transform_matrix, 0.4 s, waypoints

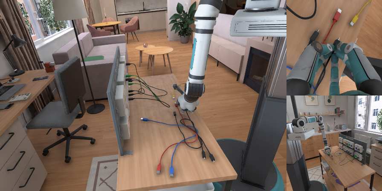R 333 275 857, 30 -54 -79, -95 -25 -19, 9, tips 0 -12 146, 11 -4 146, 7 10 145, -7 11 146, -12 -6 146. Base. Camera 108 1088 1410, 45 -75 -48, -88 -47 -9
matrix: 0.098 -0.950 0.296 0.333 -0.804 -0.251 -0.539 0.275 0.587 -0.185 -0.788 0.857; gripper: 0.009; thumb: 0.000 -0.012 0.146; index: 0.011 -0.004 0.146; middle: 0.007 0.010 0.145; ring: -0.007 0.011 0.146; little: -0.012 -0.006 0.146
base: 0.000 0.000 0.000

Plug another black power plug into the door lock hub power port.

matrix: 0.098 -0.950 0.296 0.333 -0.804 -0.251 -0.539 0.278 0.587 -0.186 -0.788 0.880; gripper: 0.000; thumb: 0.000 -0.011 0.145; index: 0.008 -0.003 0.144; middle: 0.005 0.007 0.144; ring: -0.005 0.006 0.144; little: -0.009 -0.003 0.145
